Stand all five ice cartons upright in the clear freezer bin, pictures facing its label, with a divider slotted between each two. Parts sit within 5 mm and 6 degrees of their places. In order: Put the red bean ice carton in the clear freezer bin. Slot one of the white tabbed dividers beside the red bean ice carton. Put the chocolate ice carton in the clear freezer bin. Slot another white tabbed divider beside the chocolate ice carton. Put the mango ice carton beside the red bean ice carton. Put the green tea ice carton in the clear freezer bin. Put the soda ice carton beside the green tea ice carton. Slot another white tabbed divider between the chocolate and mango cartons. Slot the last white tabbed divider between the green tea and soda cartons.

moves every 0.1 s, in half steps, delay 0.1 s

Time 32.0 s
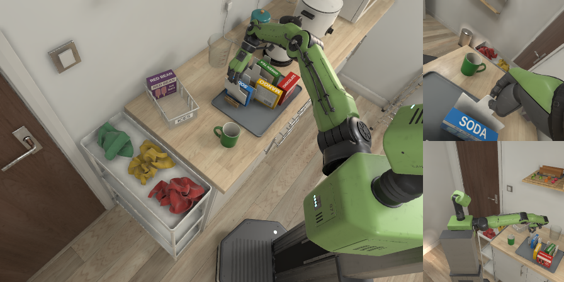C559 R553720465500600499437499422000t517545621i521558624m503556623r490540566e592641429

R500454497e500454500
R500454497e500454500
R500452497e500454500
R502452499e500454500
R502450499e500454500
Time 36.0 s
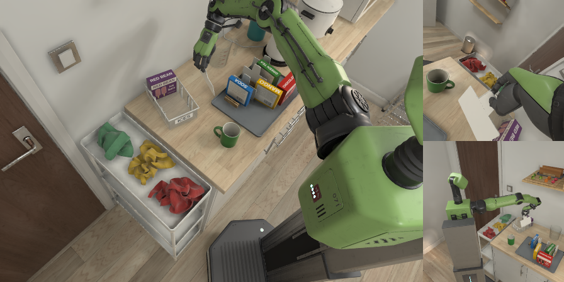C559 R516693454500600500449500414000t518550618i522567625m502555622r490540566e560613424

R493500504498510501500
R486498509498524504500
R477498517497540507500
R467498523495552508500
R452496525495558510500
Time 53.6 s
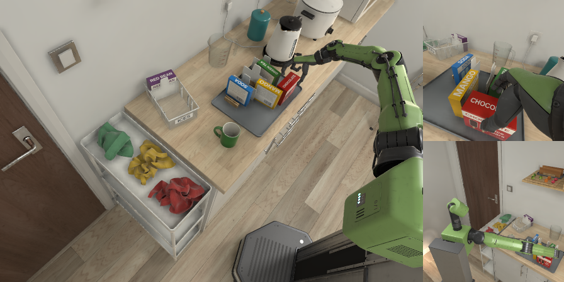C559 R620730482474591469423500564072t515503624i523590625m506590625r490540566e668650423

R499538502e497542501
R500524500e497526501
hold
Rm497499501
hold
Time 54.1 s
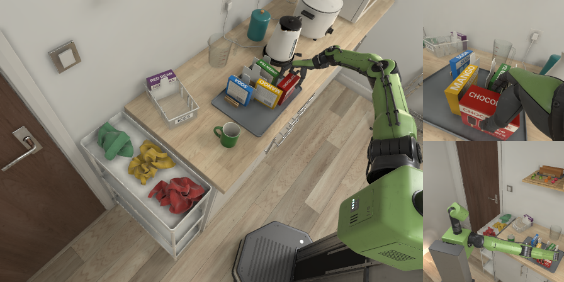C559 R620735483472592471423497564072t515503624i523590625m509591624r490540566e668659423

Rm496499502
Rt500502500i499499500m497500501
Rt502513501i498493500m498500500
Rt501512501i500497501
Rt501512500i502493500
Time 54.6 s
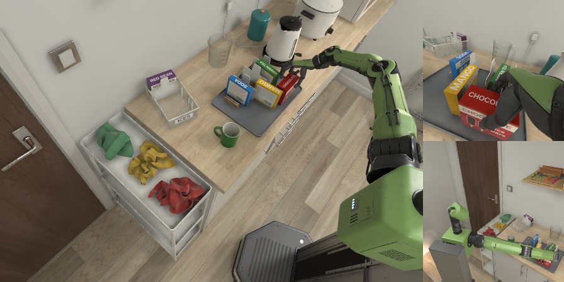C559 R620735483472592471423496564063t516510625i522586625m510591624r490540566e668659423

Rt500512500i502493500m498500501
Rt499513500
Rt498513500i500493500m498500501
Rt498513499
Rt498513499
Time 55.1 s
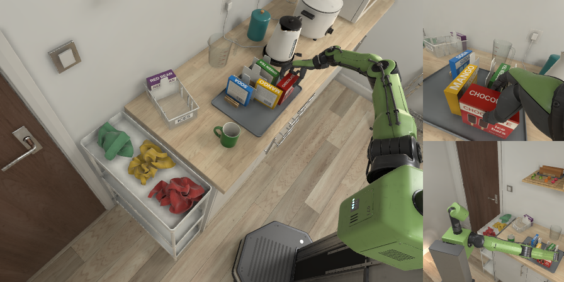C559 R621735483472592471423497564057t516517626i525584626m511592624r490540566e668659423

hold
hold
Rm499499500
hold
hold
R497510493
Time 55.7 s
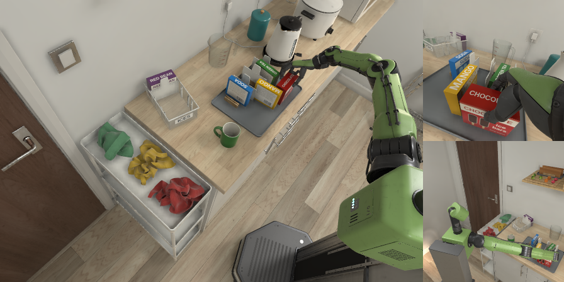C559 R621735483472592471423497564055t514518626i525585626m511592623r490540566e668659423

R497500493e496484502
R497488493e496472502
R497472493e496458502
R501452496t503510499e494452501
R502438497498500499500t504510499i499492500e493448503
R502432497e493446503
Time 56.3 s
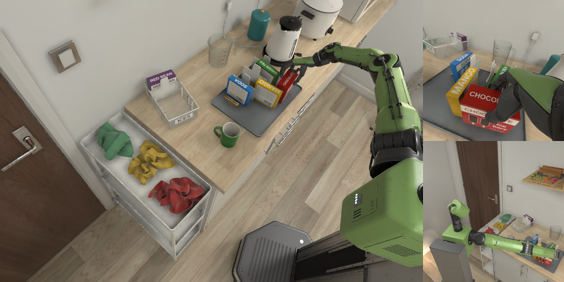C559 R620730483474591469423500564054t512519626i525585626m510591624r490540566e668652423

R501442498e496450502
R501450498t501511499e497452501
R501452496e500454500
R501448496e497452501
R501448496e499454502
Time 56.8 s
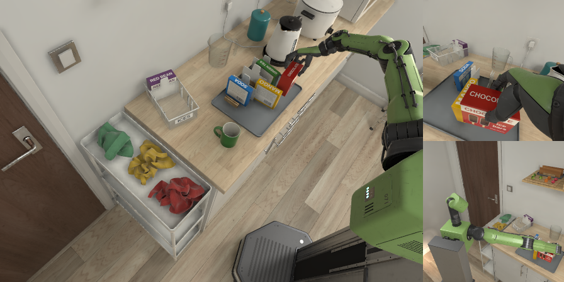C559 R621716483474591467423501564054t512520626i525586626m510591624r490540566e667639423

R499448497e497452501
R499450497e500454500
R498452496e499454502
R501450496e499452502
R501450496e499454502
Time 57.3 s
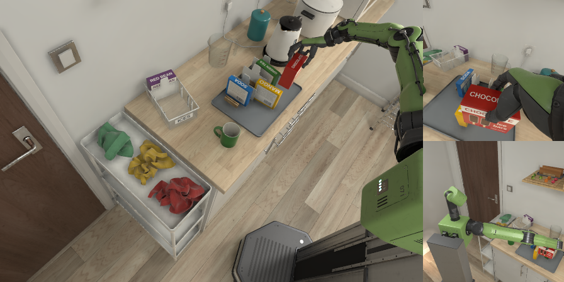C559 R620703483474591468423500564054t511520626i525586626m510591624r490540566e667626423

R499450497e499454502
R499454497e500454500
R499462497e503456499
R501474498e503470499
R501486498
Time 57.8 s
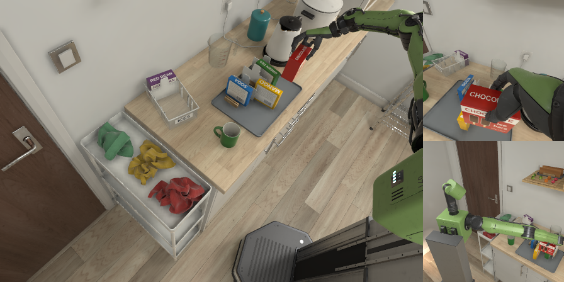C559 R620692483474591468423500564054t511520626i525586626m510591624r490540566e668614423

hold
hold
hold
hold
hold
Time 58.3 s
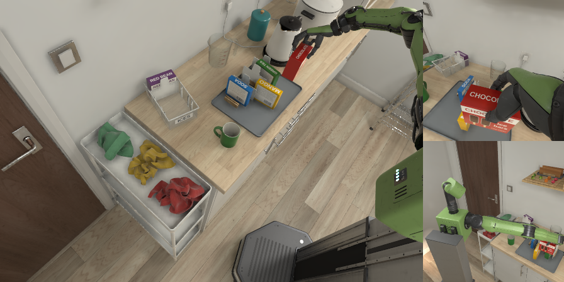C559 R620691483474591468423500564054t511520626i525586626m510591624r490540566e668613423

hold
hold
hold
hold
R501496498 B500500503
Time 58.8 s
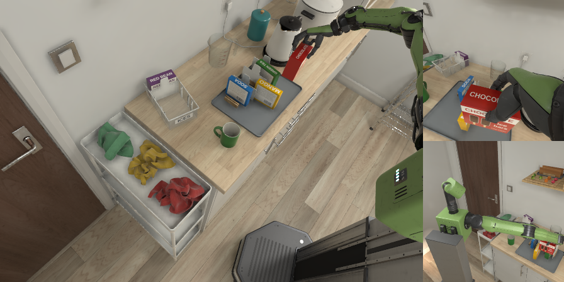C559 R620691483474591468423500564054t511520626i525586626m510591624r490540566e668613423

B500500513
B500500528
R497498498 B500500543
R492498497 B500500556
R492496497501500498500 B500500565
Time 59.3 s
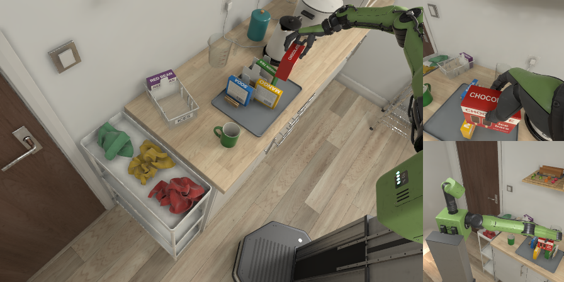C559 R608690481476591466419500558054t511520626i525586626m510591624r490540566e659613424

B500500572
R500496497 B500500575
B499500574
B499500571
B499500564
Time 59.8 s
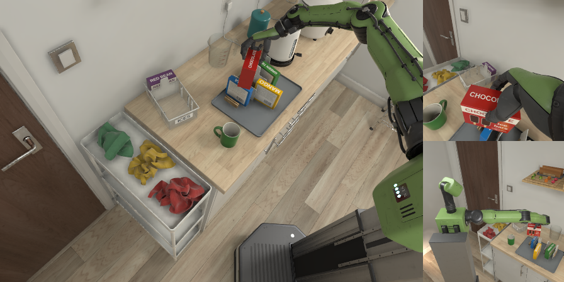C559 R561690464486591462407501536054t511520626i525586626m510591624r490540566e625612423

B499500554
B499500540
B499500526
R506496503 B500500511
R507498505 B506500502
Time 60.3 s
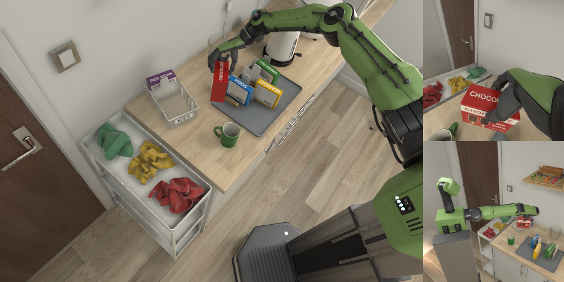C559 R532690446493591460402501518054t511520626i525586626m510591624r490540566e603612417

B518500499
B531500497
B543500493
B553499492
B560499493
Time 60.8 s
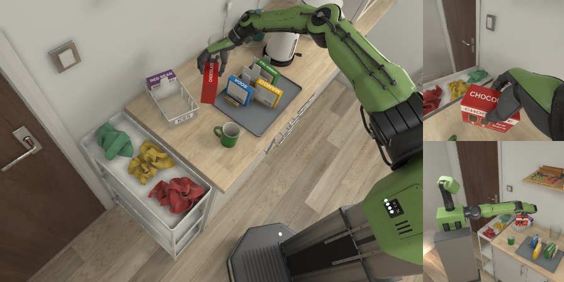C559 R520690443493591460401500517054t511520626i525586626m510591624r490540566e590612415

B564499494
B566499496
B565499496
B560498497
R499496498 B552498498
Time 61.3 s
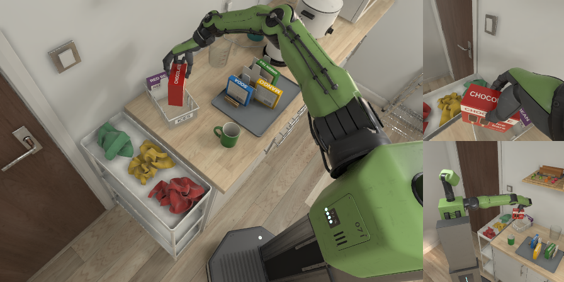C559 R488691438493591460402500518054t511520626i525586626m510591624r490540566e558612409

B542499499
B531499502
B519499501
B507499498
B500499486
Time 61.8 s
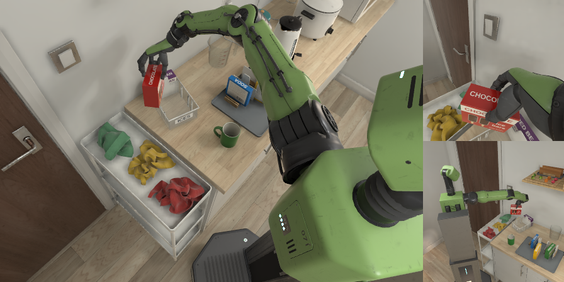C559 R468691436493591460402501519054t511520626i525586626m510591624r490540566e539612406

B499499468
R509498504 B500499450
B500499442
R501498502 B500499442
B500499451
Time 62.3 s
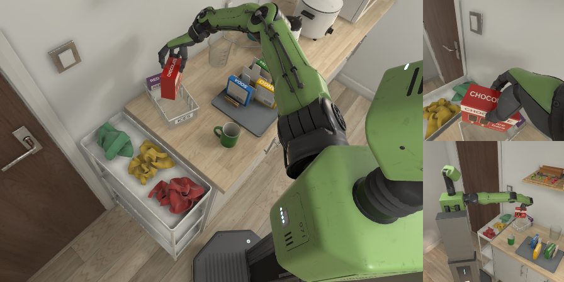C559 R489691449488591461405500531054t511520626i525586626m510591624r490540566e555612411

B500499467
R496496495 B500499486
R493496495
hold
hold
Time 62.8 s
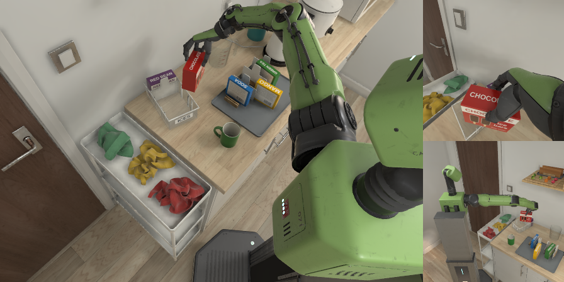C559 R507690458484591463409500541054t511520626i525586626m510591624r490540566e568612413

hold
hold
B500500501
B500500505
B500500514
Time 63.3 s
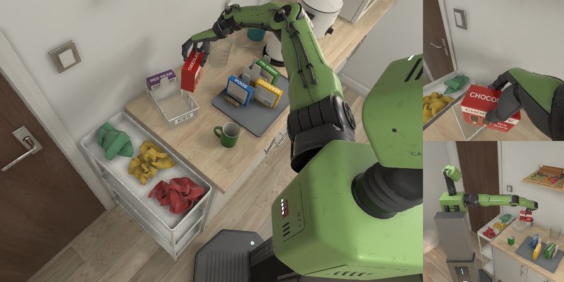C559 R506690457484591463408500540054t511520626i525586626m510591624r490540566e568612413

B500500526
R497496497 B500500536
R496496495 B500500545
B500500553
R498496497 B500500562
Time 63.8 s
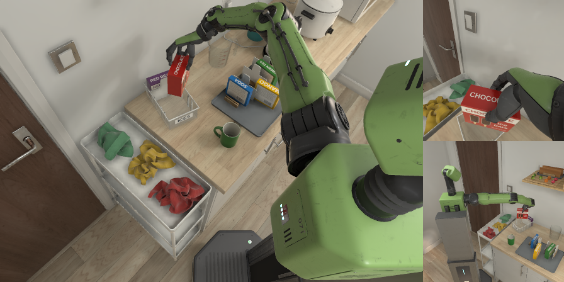C559 R489690449488591461405500531054t511520626i525586626m510591624r490540566e555612411

R498496497 B500500568
B501500573
B501500578
B500500581
B500500584
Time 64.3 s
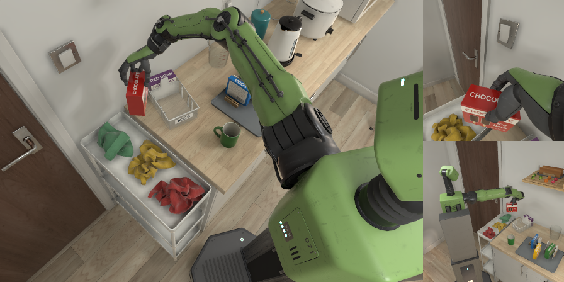C559 R451690420498591459400501506054t511520626i525586626m510591624r490540566e524612400

R501496498 B500500584
B501500583
B501500582
B501500579
B500500575
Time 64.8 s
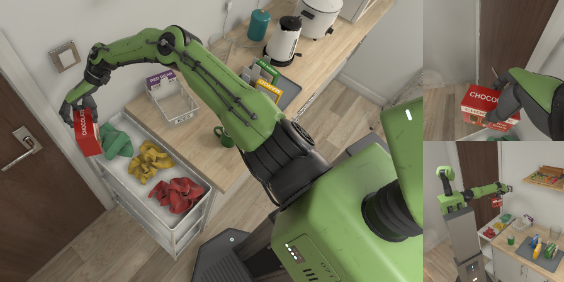C559 R416690375510591460403501476054t511520626i525586626m510591624r490540566e492612377

B500500569
B500500562
R504496502 B500500554
B501500546
R502498502 B501500537
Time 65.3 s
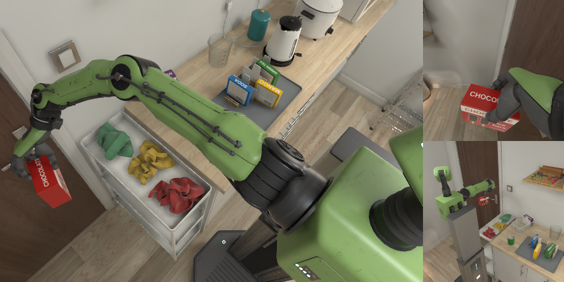C559 R399690332520591464412501453054t511520626i525586626m510591624r490540566e473612353

R501498502 B500500527
B500500517
R503496505 B501500507
B509500502
B524500500
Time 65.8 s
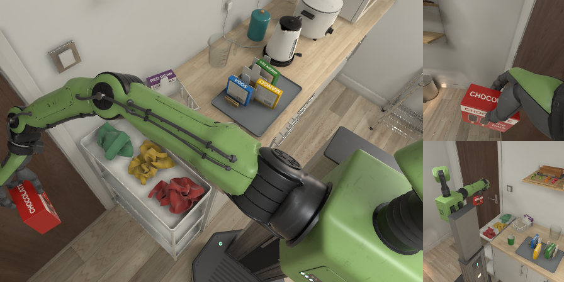C559 R396690316523591466416501446054t511520626i525586626m510591624r490540566e467612343

B540500500
B551500502
B556500503
B554500503
B544500502
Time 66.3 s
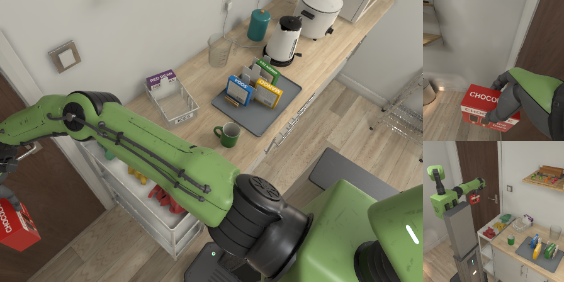C559 R383690300522591466416501446054t511520626i525586626m510591624r490540566e455612327

B529500501
B513500500
B502500495
B498500486
B499500474
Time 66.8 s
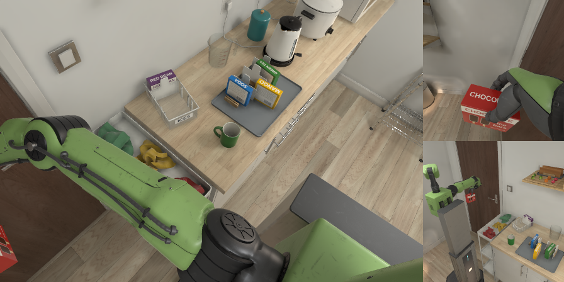C559 R375690288523591466416501446054t511520626i525586626m510591624r490540566e446612316

R501498502 B500500464
B501500456
R500498502 B500500449
B500500442
R503496505 B500500435
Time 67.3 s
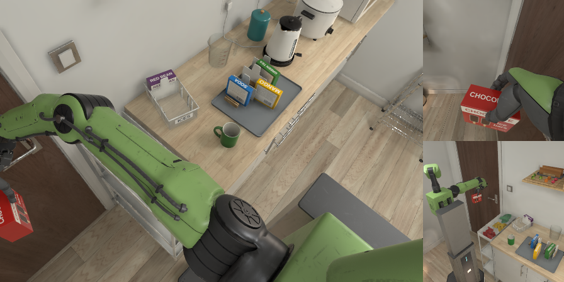C559 R381691313518591464410501457054t511520626i525586626m510591624r490540566e455612331

B500500430
B500500424
B500500421
R502496500 B500500418
B500500416
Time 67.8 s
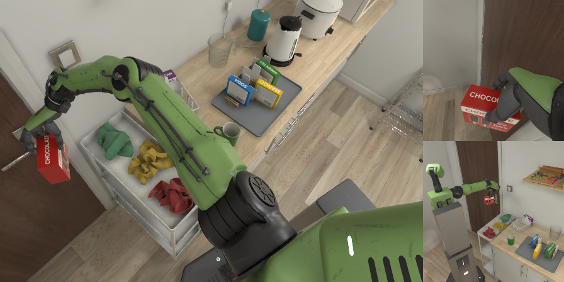C559 R402690358508591460402500482054t511520626i525586626m510591624r490540566e478612356

B500500415
B499500416
B499500418
B500500420
B500500424
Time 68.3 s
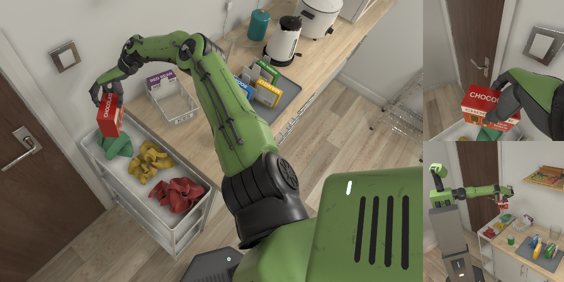C559 R440690402495591459401500512054t511520626i525586626m510591624r490540566e511612376

B500500430
R498498497 B500500436
B500500443
B499500451
B500500459
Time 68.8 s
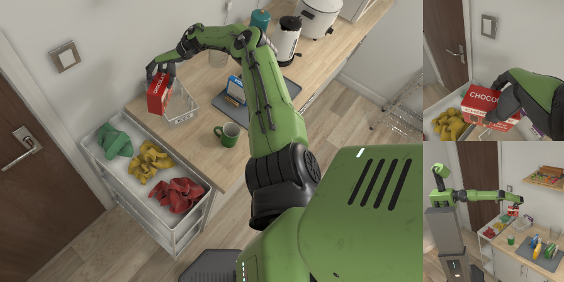C559 R479690427485591462407500537054t511520626i525586626m510591624r490540566e542612385

R497496497 B500500467
B500500477
B500500487
R497496497
hold
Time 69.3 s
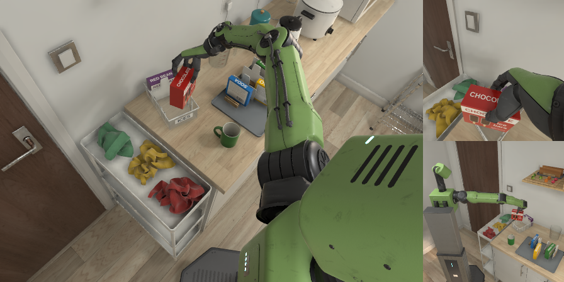C559 R498690435481591464411500546054t511520626i525586626m510591624r490540566e556612386

hold
hold
hold
R497498508500508500500
R490498518501518499500
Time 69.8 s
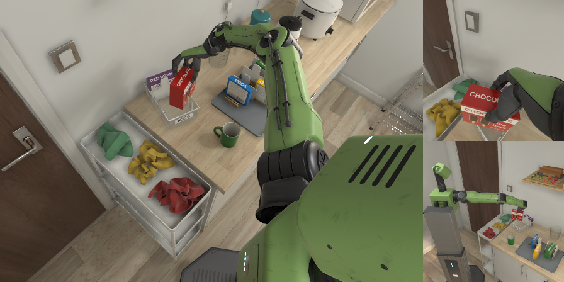C559 R497690435482591464411501546054t511520626i525586626m510591624r490540566e556612387

R481496532503530497500
R474492542503542497500
R467488546503546497500
R465484545503548497500
R463484539503546497500
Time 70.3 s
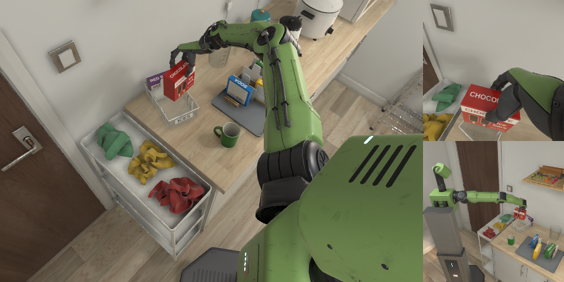C559 R492689444474592471428502570054t511520626i525586626m510591624r490540566e553610387

R461486532503544497500
R469492522503534497500
R479496512503522497500
R490498504501510499500
R499496501500504500500
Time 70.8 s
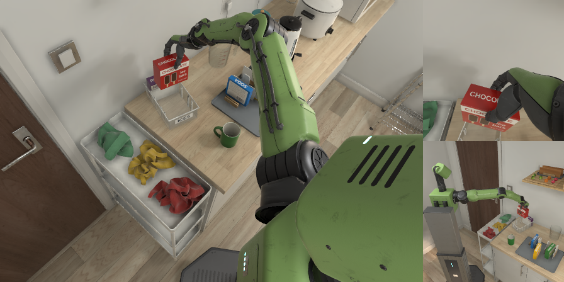C559 R483687452469593482455502589054t511520626i525586626m510591624r490540566e543604387

hold
hold
hold
hold
hold
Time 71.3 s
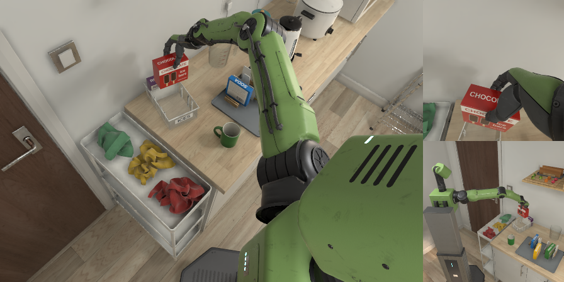C559 R483687452468593483456502590054t511520626i525586626m510591624r490540566e543604387

hold
hold
hold
R501502499
R501514499e500516500
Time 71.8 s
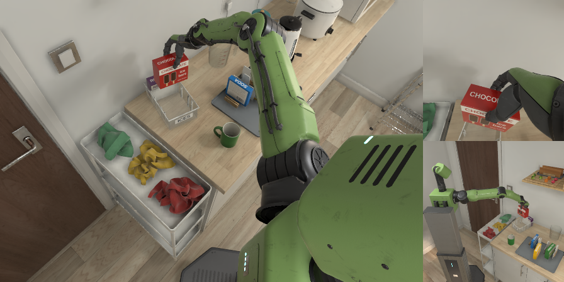C559 R483687452468593483456502590054t511520626i525586626m510591624r490540566e543604387

R501530499e500532500
R500544500e497542500
R499554501e497546500
R499554501e497546500
R499546501e500546500
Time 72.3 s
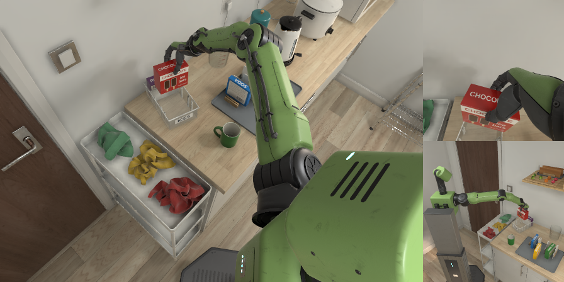C559 R484697452469594483457502590054t511520626i525586626m510591624r490540566e543612387

R499544501e500546500
R499542501e500546500
R499536501e500544500
R499522501e499532499
hold
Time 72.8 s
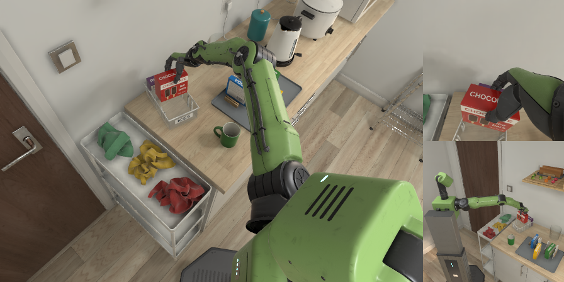C559 R483709452469593483457502590054t511520626i525586626m510591624r490540566e543624387

hold
hold
hold
hold
R500500500501500499500
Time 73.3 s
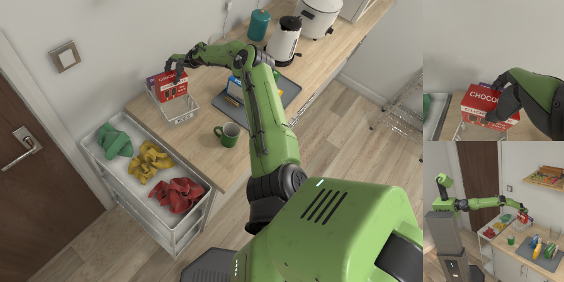C559 R483710452469593483456502590054t511520626i525586626m510591624r490540566e543626387

R500500500503500497500
hold
R499498499
hold
hold
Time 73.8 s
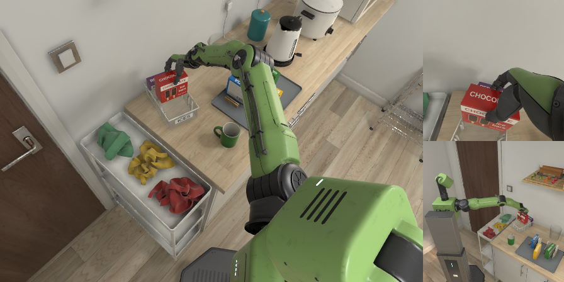C559 R483710452470594484456502590054t511520626i525586626m510591624r490540566e542626387

hold
R500500500
R500512500e497516500
R500528500e497530500
R500544500e497542500
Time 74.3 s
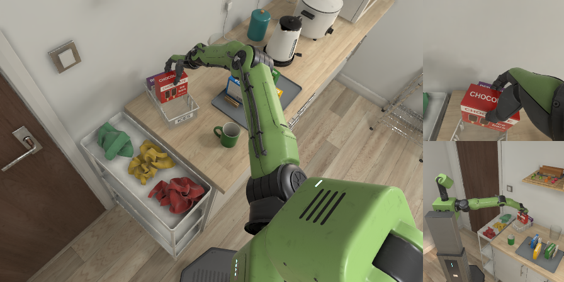C559 R483711452470594484456501590054t511520626i525586626m510591624r490540566e542627387

R500554500e497546500
R500554500e497546500
R500550500e497546500
R499548501e497546500
R499546501e497546500
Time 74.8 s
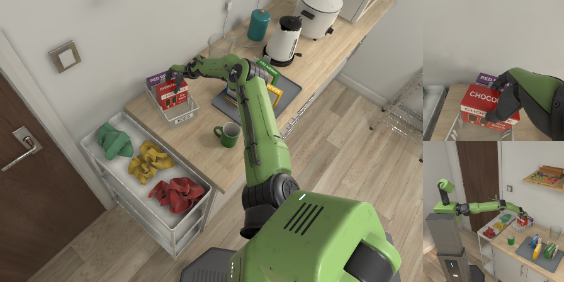C559 R483725452470594484457501590054t511520626i525586626m510591624r490540566e542639387

R500542503e499544499
R500532503e500544500
R499516501e499526499
hold
hold
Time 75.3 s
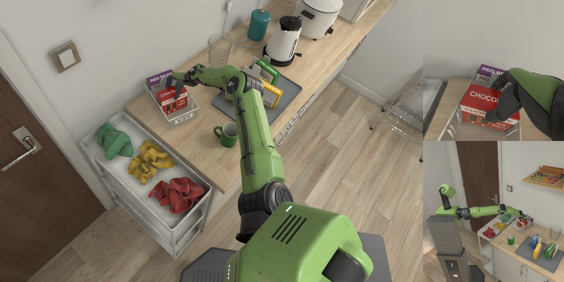C559 R483734453470594484456502590054t511520626i525586626m510591624r490540566e542650387

R501500499
hold
R501500499t502509499i499492500
Rt501504500i499496500
R500500500t500499500i500501500
Rt500498500i500502500m500502500
Rt500497500i500502500m500504500
Rt500496500i500503500m500505500
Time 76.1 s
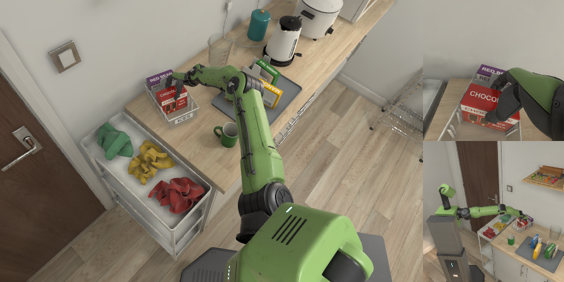C559 R483734452470594484457501590057t511518626i525589626m510592624r490540566e542650387

Rt501488499i499510500m499509501
Rt503481498i499512500m498510501
Rt503486498i499507499m498505500
Rt502493499i499499499m498498500
Rt501499500i499496500m498495501
